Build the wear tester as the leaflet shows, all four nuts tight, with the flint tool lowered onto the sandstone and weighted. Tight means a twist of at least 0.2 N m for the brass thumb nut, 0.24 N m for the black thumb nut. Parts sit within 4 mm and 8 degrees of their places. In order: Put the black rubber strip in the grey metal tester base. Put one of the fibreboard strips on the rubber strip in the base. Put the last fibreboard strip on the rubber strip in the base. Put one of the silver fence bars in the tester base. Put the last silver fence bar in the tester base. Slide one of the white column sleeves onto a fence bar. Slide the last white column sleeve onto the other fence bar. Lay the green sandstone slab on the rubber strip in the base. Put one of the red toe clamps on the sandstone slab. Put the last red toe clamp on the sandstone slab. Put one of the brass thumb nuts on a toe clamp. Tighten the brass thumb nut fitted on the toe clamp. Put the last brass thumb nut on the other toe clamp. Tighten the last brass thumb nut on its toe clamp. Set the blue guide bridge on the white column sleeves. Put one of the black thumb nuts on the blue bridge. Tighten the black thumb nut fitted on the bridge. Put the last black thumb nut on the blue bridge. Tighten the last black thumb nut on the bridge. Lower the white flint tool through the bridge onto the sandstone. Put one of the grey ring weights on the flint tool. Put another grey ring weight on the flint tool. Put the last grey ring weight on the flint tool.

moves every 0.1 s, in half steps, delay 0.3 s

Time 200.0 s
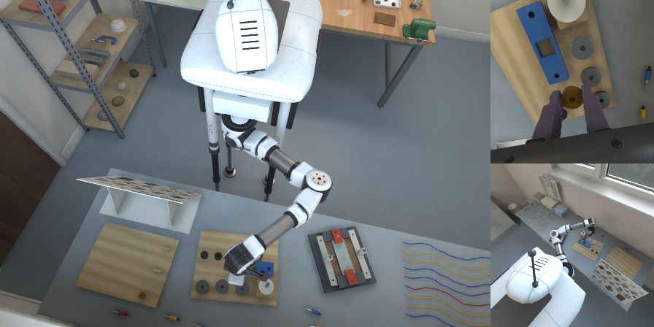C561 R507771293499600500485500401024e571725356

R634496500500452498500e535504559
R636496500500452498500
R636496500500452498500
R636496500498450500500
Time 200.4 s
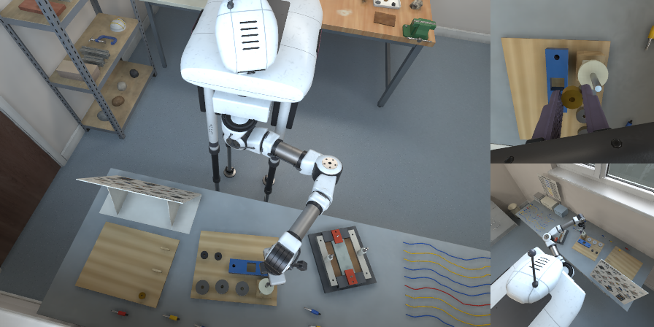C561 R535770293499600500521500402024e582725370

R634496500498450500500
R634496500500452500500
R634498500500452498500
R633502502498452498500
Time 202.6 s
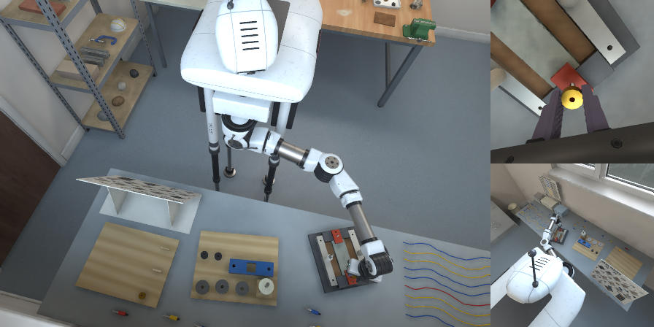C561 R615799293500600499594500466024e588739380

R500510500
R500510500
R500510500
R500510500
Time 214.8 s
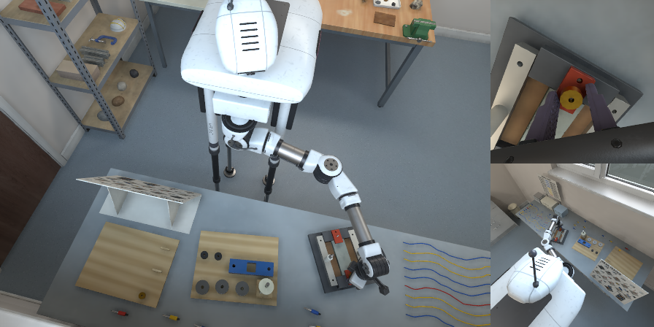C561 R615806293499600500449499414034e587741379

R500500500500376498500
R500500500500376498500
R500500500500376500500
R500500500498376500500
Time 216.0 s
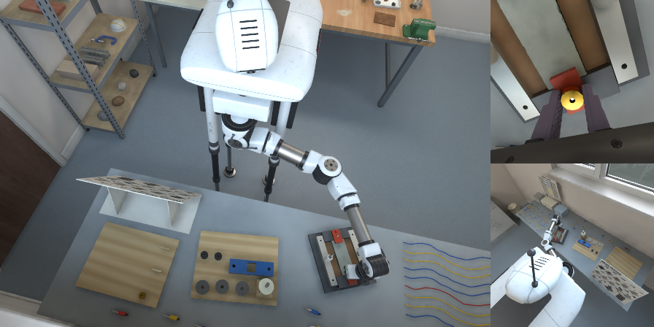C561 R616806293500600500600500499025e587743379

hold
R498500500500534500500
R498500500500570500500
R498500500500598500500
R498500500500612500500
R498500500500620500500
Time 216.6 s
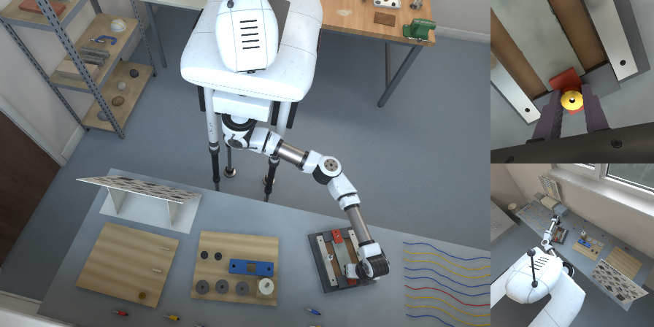C561 R616806293500600500599500484025e587743379

R498500500502622500500
R498500500502622500500
R498500500502622500500
R498500500500622500500
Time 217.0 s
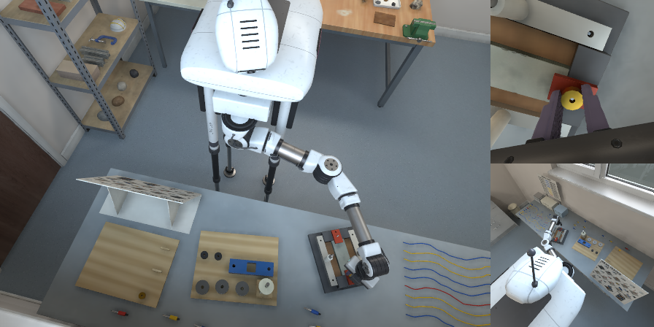C561 R616806293500600499558499418025e587742380

R498500500500620500500
R498500500502620500500
R498500500502620500500
R498500500502620500500
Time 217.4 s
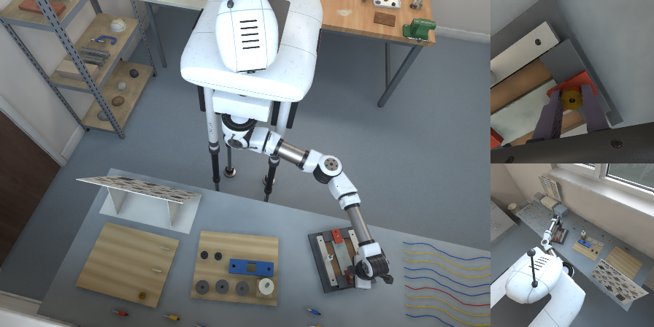C561 R615806293500600499475499403025e587741380

R498500500502620500500
R498500500502622500500e499506496
R498500500500622500500
R498500500500620500500
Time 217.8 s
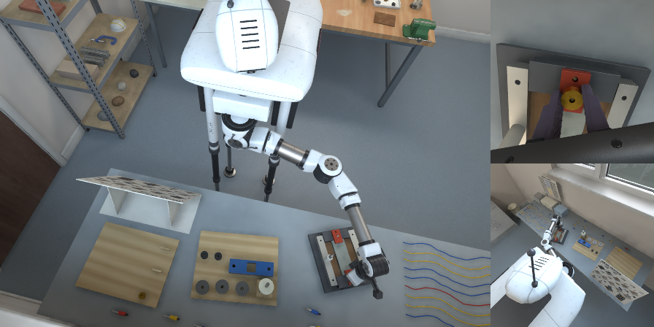C561 R616806293500600499411499455025e587741379

R498500500500620500500
R498500500500620500500
R498500500502620500500
R498500500502620500500
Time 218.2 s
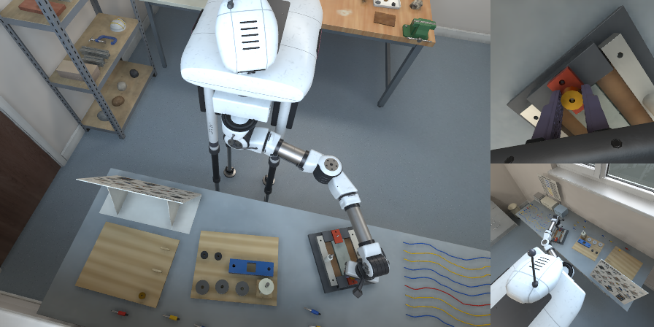C561 R616806293500600499408500539024e587742380

R498500500500622500500
R498500500500622500500
R498500500502620500500
R498500500502620500500
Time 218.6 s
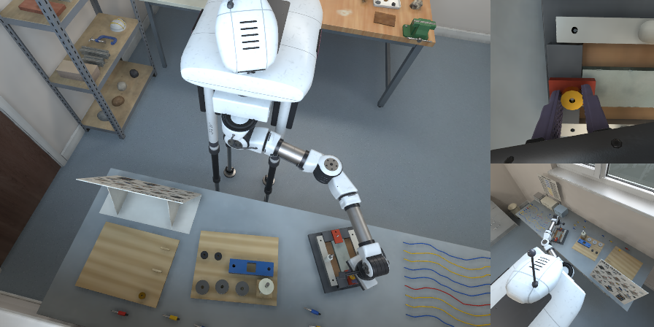C561 R616806293500600499469501595024e587741379

R498500500502618500500
R498500500502606500500
R498500500502586500514
R498500500500546500510
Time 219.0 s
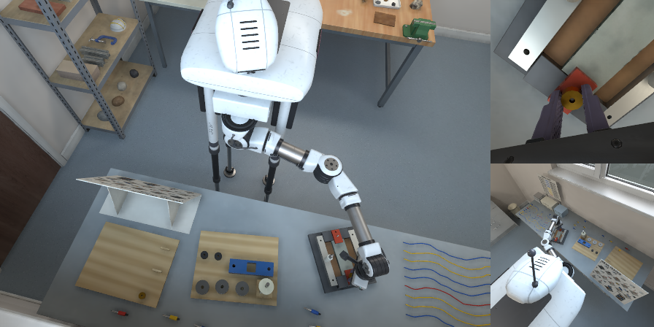C561 R616806293500600499552501585024e587741379

R498500500500506500500
R500500500500462500500
R502500500500430500500
R502500500500402500500
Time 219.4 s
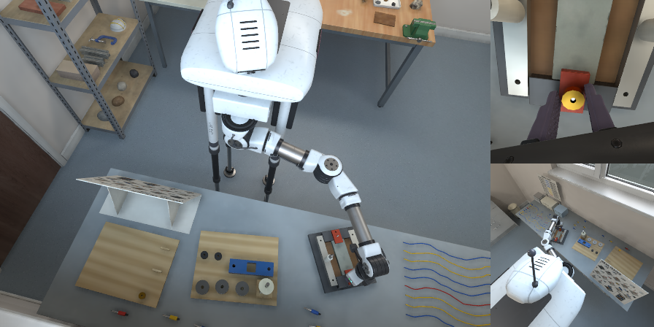C561 R615806293499600499586501551035e587741379

R500500500500386500500e500508502
R500500500500378500500
R500500500500376500500
R500498500500376500500
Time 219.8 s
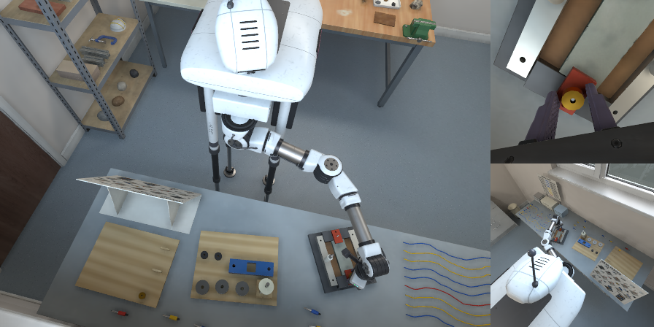C561 R615806293500600499547501588034e587741379

R500500502500378500500
R500500502500378500500
R500500500500376500500
R500500500500376500500
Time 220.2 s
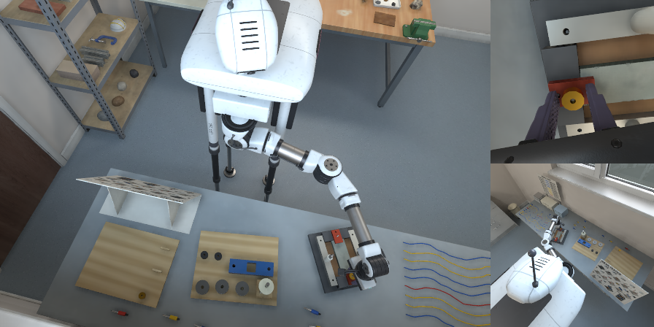C561 R615806293500600499462500592034e587741379

R500500500500376500500
R500500500498376500500
R500500500498376500500
R500500500500376500500
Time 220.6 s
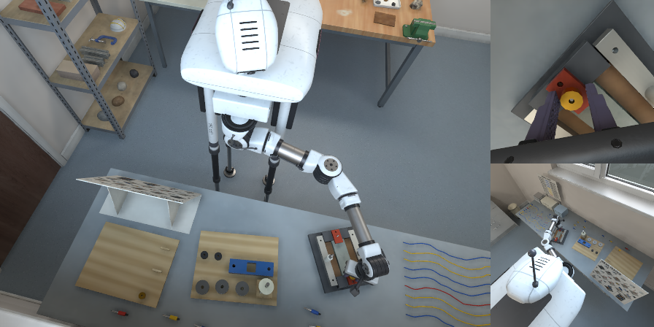C561 R615806293500600500404500529034e587741379

R500500500500376500500
R500500500500376500500
R500500500500378500500e500506502
R500500500500378500500
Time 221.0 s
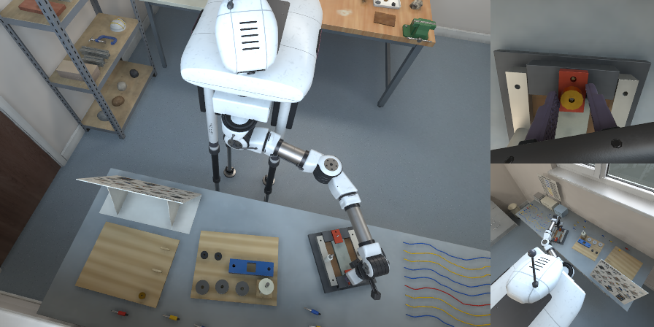C561 R615806293499600500417499444034e587741379

R498500500500376500500
R500500500500376500500
R500500500500376500500
R500500500500376500500
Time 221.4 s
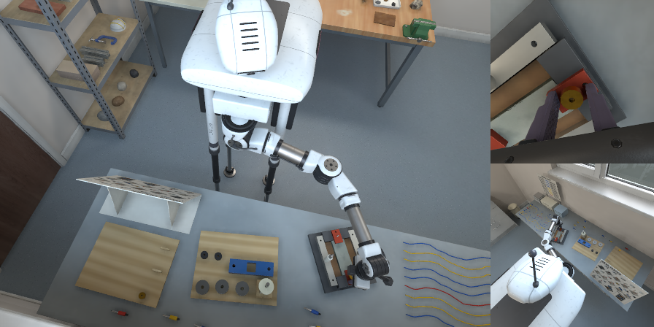C561 R615806293499600500490499400034e587742379

R500500498500376500500
R500500500500376500500
R500500500500384500466e500506502
R500500500500414500500
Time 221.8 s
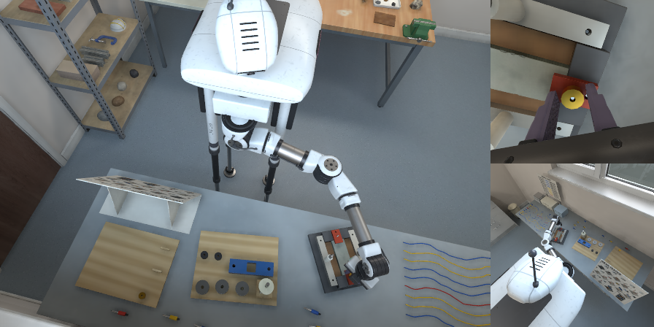C561 R615806293499600499571500430034e587742379

R500500500500450500500
R500500500500480500500
hold
R498500500500500500500
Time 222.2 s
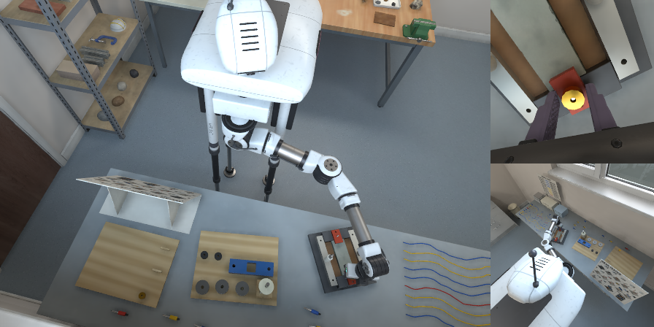C561 R615806293499600499600501493034e587743379

hold
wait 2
R498500500500534500500
R498500500500570500500
R498500500502598500500
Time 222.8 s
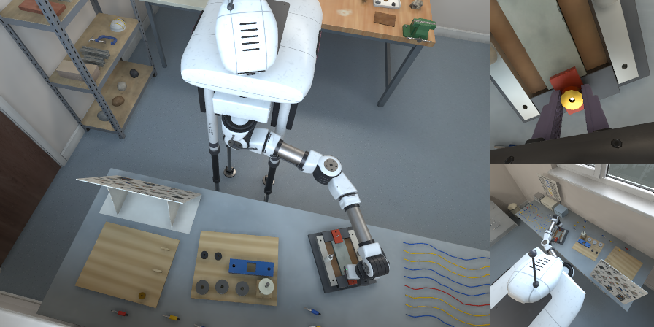C561 R616806293500600499600500499025e587743379

R498500500502614500500
R498500500500620500500
R498500500500622500500
R498500500500620500500
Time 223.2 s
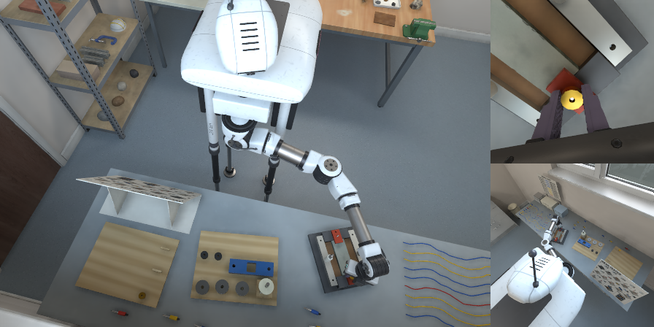C561 R615806293500600500586500450025e587742379

R500500500500620500500
R500500500502620500500
R500500500502620500500
R498500500502620500500
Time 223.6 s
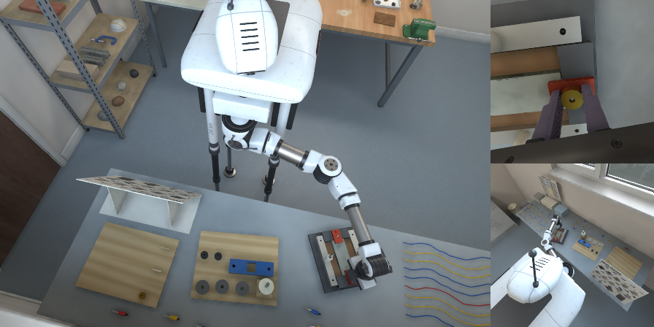C561 R615806293500600499518499402025e587742379

R498500500500620500500
R498500500500622500500
R498500498500622500500
R498500498502620500500
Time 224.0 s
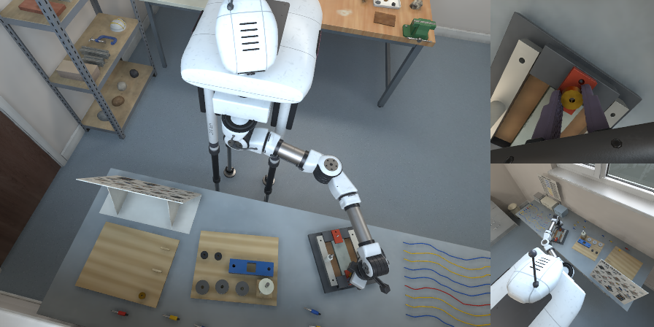C561 R615806293500600499437499422025e587741379

R498500498502620500500
R498500498500620500500
R498500498500620500500
R498500498500620500500
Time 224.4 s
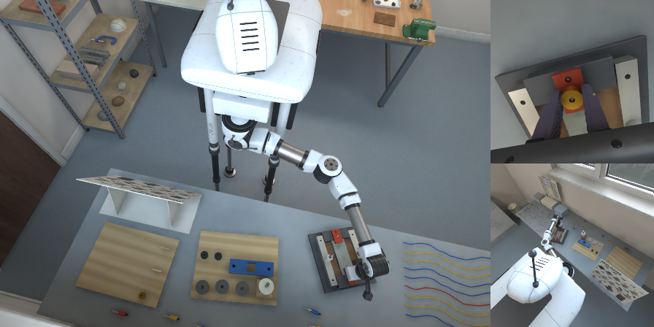C561 R616806293500600500400500497025e587741379

R498500498500622502500
R498500500500622502500
R498500500500620500500
R496500499500620500500
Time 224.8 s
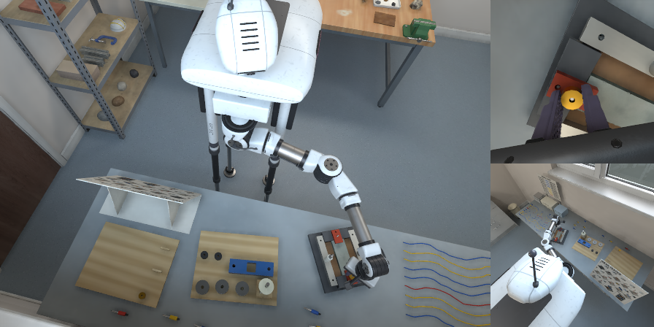C561 R616806293500600500432500574025e587741379

R496502499502620500500
R498502500502620500500
R498502500502618500500
R498502500502606500500
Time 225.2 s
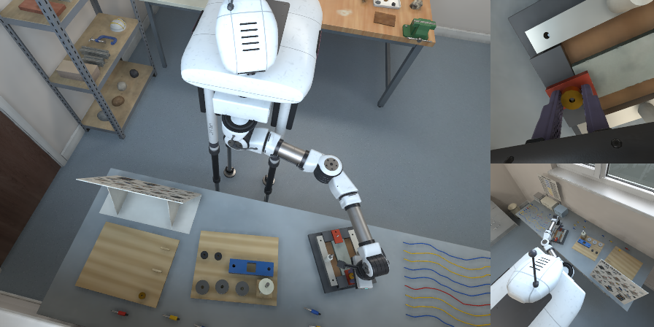C561 R616806293500600499512501599025e587741380

R498502500502586500514
R498500500500548500510
R498500500500506500500
R498502500500462500500
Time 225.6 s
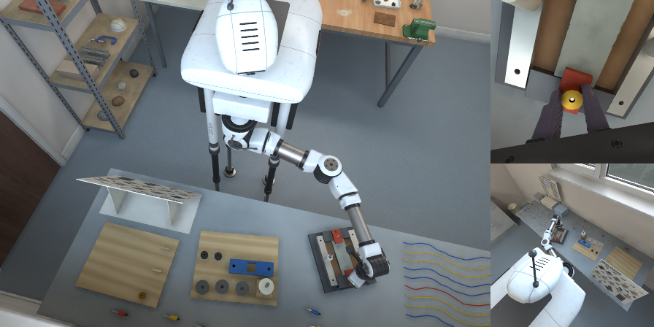C561 R616806293500600499579501561025e587741379

R500502502500430500500
R500500502500404500500e500508498
R502500500500388500500
R500502500500382500500
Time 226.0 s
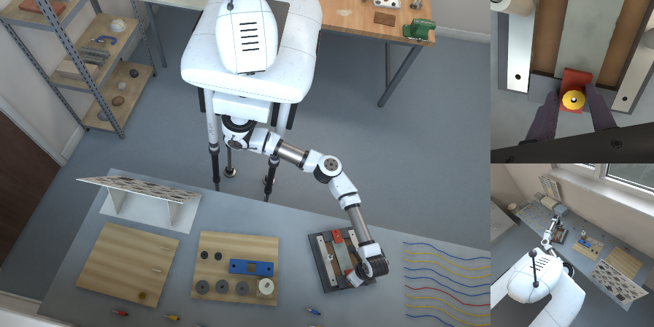C561 R615806293500600499576501565035e587741379

R500502500500382500500
R500500500500382500500
R502500500500380500500
R500502500500380500500
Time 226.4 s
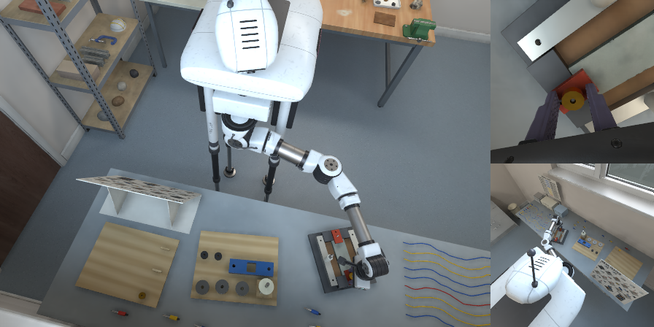C561 R615806293500600499508501600035e587742379

R500500500500380500500
R500500500500382500500
R502502500500382500500
R500502500500380500500
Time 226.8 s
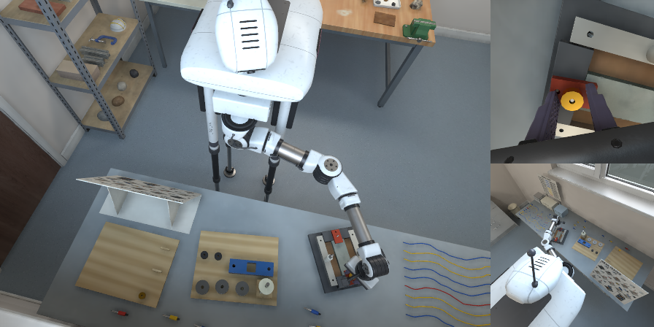C561 R615806293499600500430500572035e587742379

R500500500500380500500
R500500500500382500500
R500500502500382498500
R500500502500380498500
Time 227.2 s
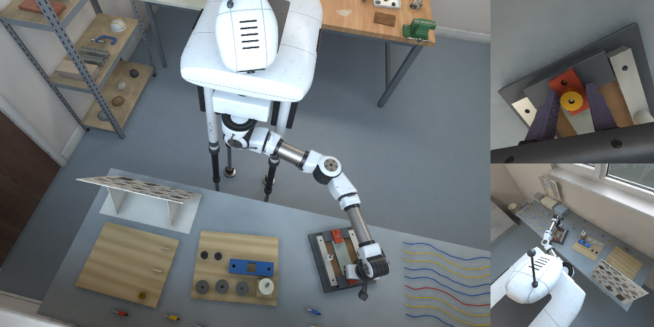C561 R615806293499600500400499494035e587742379

R506502503500380498500
R510502504500380500500
R502502500500380500500
R500500498500380500500
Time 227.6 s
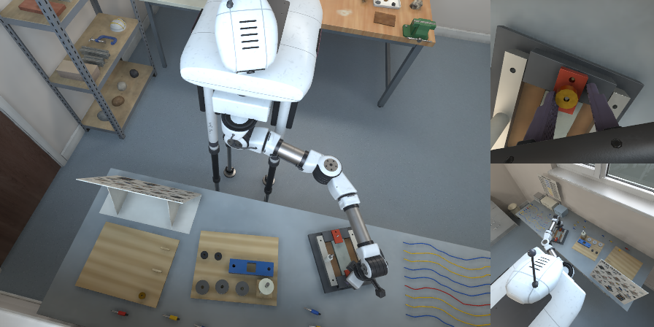C561 R614806293499600500438499422036e587742379

R500502498500386498466
R500502500500416500500
R500500500500452500500
R500500500500480500500
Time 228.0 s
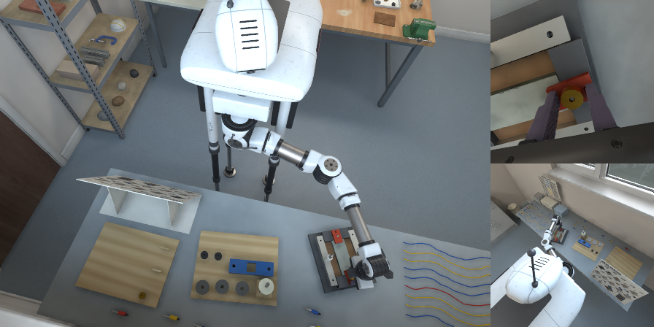C561 R615806293499600500518500402035e587742379

hold
hold
hold
hold
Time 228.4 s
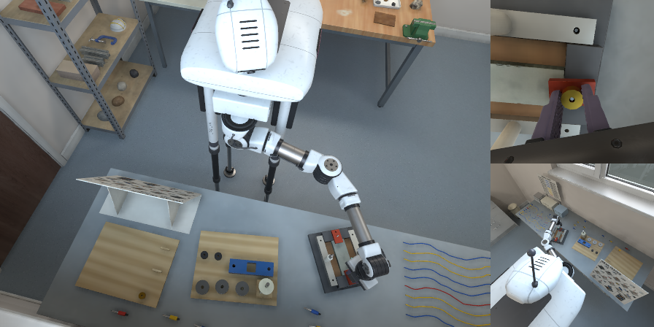C561 R615806293499600499548500412025e587742379

R500502500500534500500
R500502500500568500500
R500502500500594500500e500508500
R500502500500604500500
R500502500500610500500
R500502500500612500500
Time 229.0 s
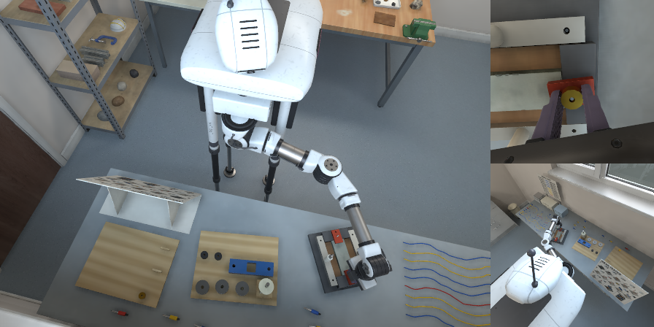C561 R615806293499600500527500404025e587741379

R500502500500614500500
R500502498500614500500
R498502498500612500500
R498502498500612500500
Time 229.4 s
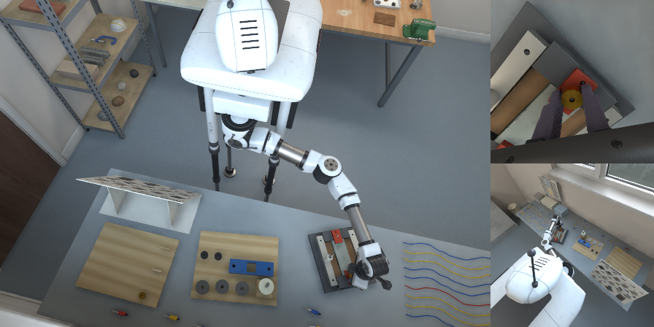C561 R615806293500600499452499412025e587742379

R498502498500612500500
R498502498500612500500
R498502498500614500500
R498502498500614500500
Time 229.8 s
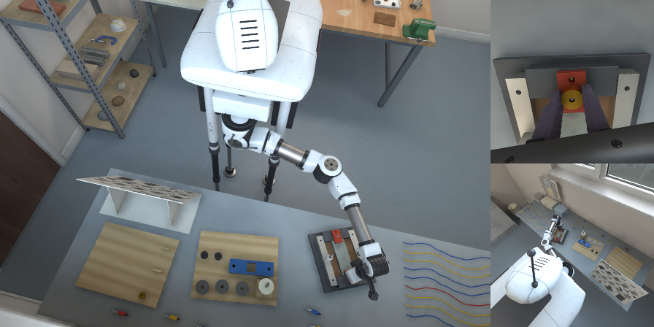C561 R615806293499600499404499473025e587742379

R498502498500612500500
R498502500500610500500
R498502500500596500500
R498502500500578500500
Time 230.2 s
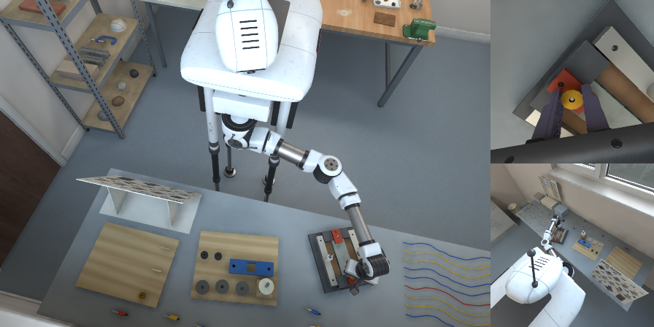C561 R616806293499600499414500551025e587741379

R498502500500558498500
R498502500500538500500
R500502500500520500500
hold
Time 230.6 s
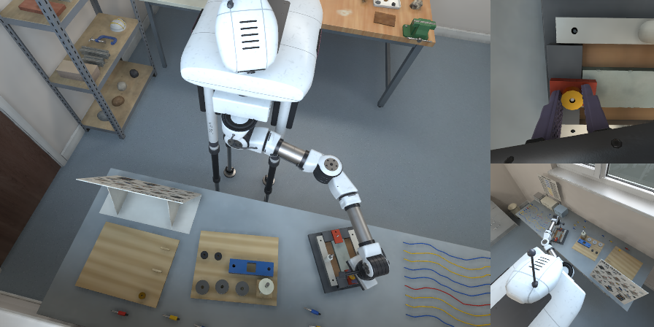C561 R615806293499600499465501594025e587741379

hold
R500502500500502500514
hold
hold
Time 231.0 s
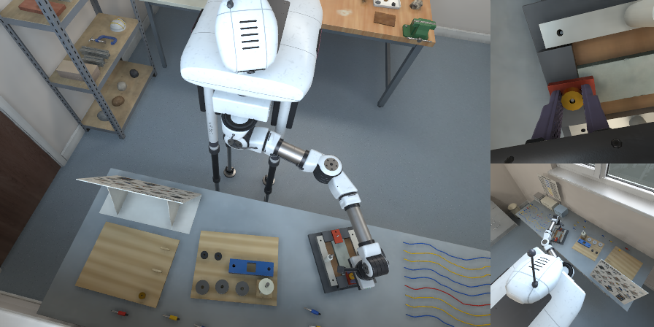C561 R615806293500600499481501598025e587741379

hold
R500498500
R500476500
R498444500
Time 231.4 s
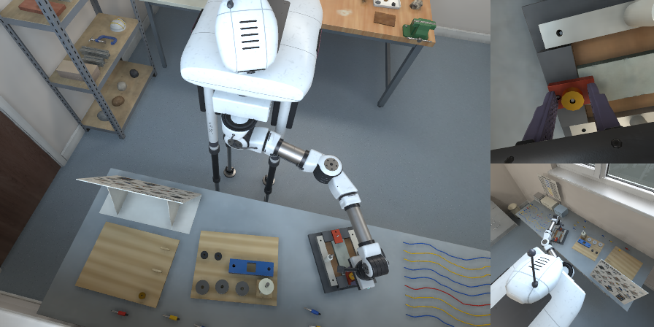C561 R615806293500600499482501598039e587741379

R492406499
R480382499500498500504e501448504
R460374497
R438382496502496500500
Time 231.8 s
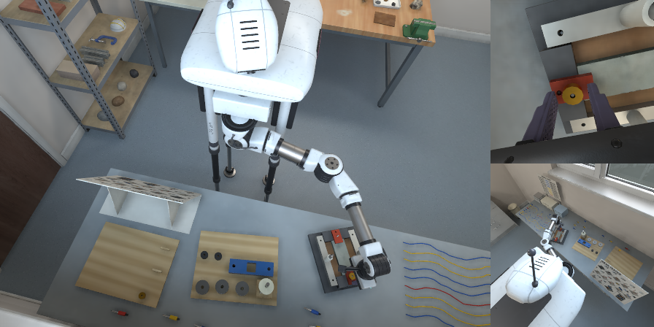C561 R615801293500600499482501598039e587738380

R410406493502492500500
R388434491500490500500
R372466491500490500500
R366488490500490502500
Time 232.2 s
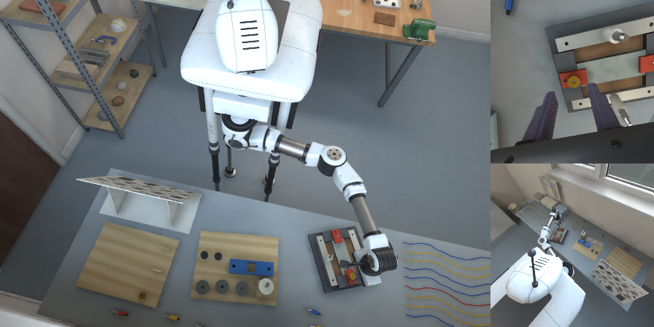C561 R607776292500600499480501598043e587726381

R362506489502488502500
R360512489500488502500
R358514490500490500500
R362512491500490500500
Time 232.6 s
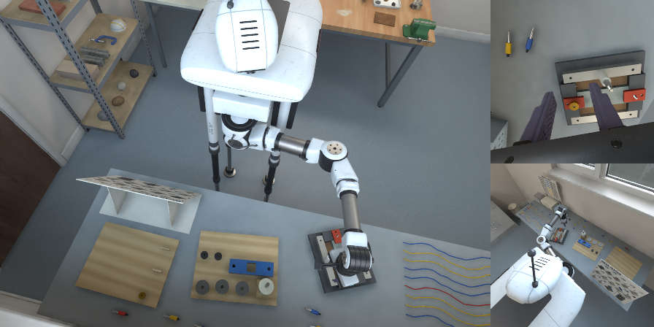C561 R582767291500600499474501596043e587721381

R362512489500490502500
R362512489500488502500
R362512489500488502500
R362512491500490500500
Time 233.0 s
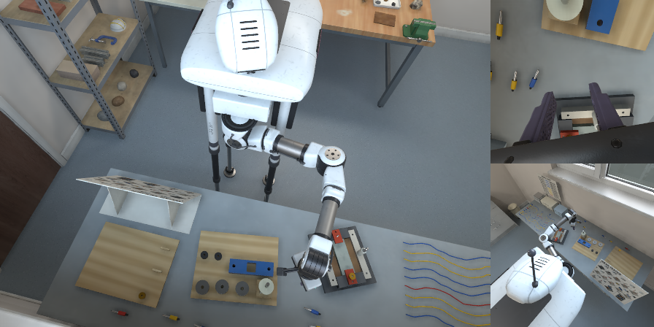C561 R553769289501600500466501594043e583720374

R362512491500490500500
R362512489500490500500
R362512489500490502500
R362512489500490502500
